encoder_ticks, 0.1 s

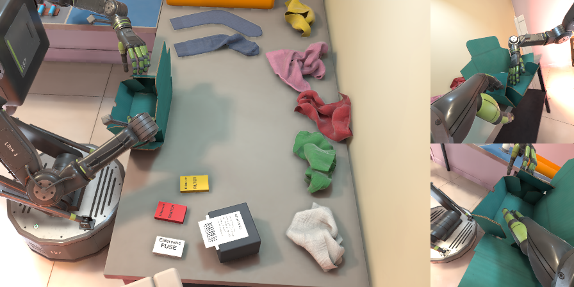R joints 40 32 -42 94 82 -91 -40, 399 -116 763, -25 -7 -96, 2 100 -8, 29, tips 55 104 74, 27 143 96, 4 153 102, -18 145 98, -39 123 85. L joints -12 53 -4 128 93 -43 -26, 343 149 833, 8 -56 -82, -63 61 -48, 66, tips 15 -12 126, 21 -89 126, 4 -96 126, -12 -98 122, -28 -98 105. Torso joints 338. Base. Camera 698 -933 1853, -3 61 -79, 100 6 0
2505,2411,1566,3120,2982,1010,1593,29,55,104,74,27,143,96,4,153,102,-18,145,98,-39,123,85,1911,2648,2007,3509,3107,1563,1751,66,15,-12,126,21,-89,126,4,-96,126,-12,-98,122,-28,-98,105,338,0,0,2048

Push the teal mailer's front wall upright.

2508,2406,1553,3099,2975,995,1602,27,55,104,74,27,143,96,3,151,104,-19,139,103,-40,122,86,1851,2586,2011,3529,3067,1642,1755,85,15,4,124,21,-99,125,4,-98,126,-13,-98,122,-28,-99,105,338,0,0,2048
